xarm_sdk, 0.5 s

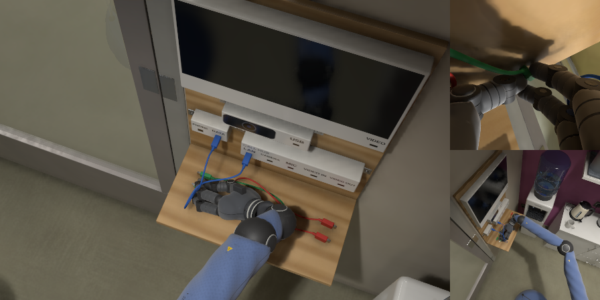R 803 350 23, -61 57 -55, -79 -46 40, 0, tips 0 -8 174, 15 14 178, -15 1 176. Base. Camera 804 -199 1398, 4 43 -90, 100 -8 1
arm.set_servo_cartesian([802.7, 349.7, 23.0, 144.0, 47.6, -87.9])
arm.set_gripper_position(0)
arm.move_thumb(0.0, -8.3, 173.7)
arm.move_index(15.2, 14.1, 178.2)
arm.move_middle(-15.2, 0.5, 175.7)
base.move(0.0, 0.0, 0.0)

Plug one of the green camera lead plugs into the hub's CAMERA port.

arm.set_servo_cartesian([816.8, 333.3, 38.4, 144.2, 47.5, -88.5])
arm.move_thumb(0.0, -0.9, 171.3)
arm.move_index(15.2, 1.6, 174.1)
arm.move_middle(-15.2, -4.5, 173.7)
base.move(0.1, 0.0, 0.0)
